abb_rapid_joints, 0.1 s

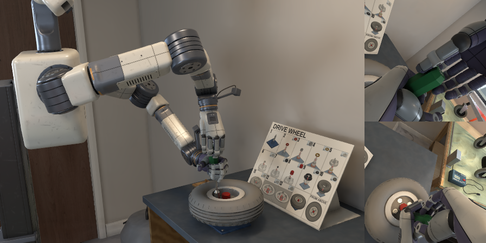R joints 106 13 -121 88 102 -80 162, 543 -61 1107, 3 33 -94, -7 -94 -34, 18, tips 22 30 123, 21 60 124, 4 66 124, -12 61 121, -28 63 109. L joints 71 17 -122 71 52 41 114, 513 -114 1055, -47 -88 -3, -88 47 6, 12, tips 22 -5 124, 19 -31 83, 5 -33 83, -9 -30 79, -18 -32 71. Torso joints 880. Base. Camera 85 -1430 1562, 24 94 -24, 96 -26 -6
T_ROB_R: MoveAbsJ [105.7,12.9,-121.5,87.7,102.3,-80.4,162.2], vmax, fine, tool0;
T_ROB_R: g_MoveTo 18.0;
T_ROB_R: Set_thumb [21.6,30.1,123.3];
T_ROB_R: Set_index [21.0,60.0,123.7];
T_ROB_R: Set_middle [3.9,66.3,124.5];
T_ROB_R: Set_ring [-12.2,61.1,121.5];
T_ROB_R: Set_little [-27.6,63.0,109.0];
T_ROB_L: MoveAbsJ [71.0,17.4,-121.7,70.9,51.9,40.9,114.2], vmax, fine, tool0;
T_ROB_L: g_MoveTo 11.8;
T_ROB_L: Set_thumb [22.0,-5.3,124.1];
T_ROB_L: Set_index [19.5,-31.2,82.8];
T_ROB_L: Set_middle [5.3,-33.1,82.6];
T_ROB_L: Set_ring [-8.8,-30.2,78.9];
T_ROB_L: Set_little [-18.0,-32.1,71.0];
Set_torso [879.6];
Set_base [0.0,0.0,0.0];

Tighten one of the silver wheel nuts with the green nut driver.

T_ROB_R: MoveAbsJ [105.8,12.9,-121.3,87.7,102.5,-80.4,162.3], vmax, fine, tool0;
T_ROB_R: g_MoveTo 3.3;
T_ROB_R: Set_thumb [16.6,47.1,118.3];
T_ROB_R: Set_index [20.0,52.0,121.7];
T_ROB_R: Set_middle [4.9,54.3,120.5];
T_ROB_R: Set_ring [-12.2,59.5,121.5];
T_ROB_R: Set_little [-27.6,61.5,108.9];
T_ROB_L: MoveAbsJ [63.2,22.5,-109.5,78.2,66.4,28.9,93.1], vmax, fine, tool0;
T_ROB_L: Set_thumb [29.0,-5.4,124.1];
T_ROB_L: Set_index [19.5,-31.0,82.4];
T_ROB_L: Set_ring [-9.0,-29.8,78.0];
T_ROB_L: Set_little [-17.5,-32.4,71.4];
Set_torso [878.4];
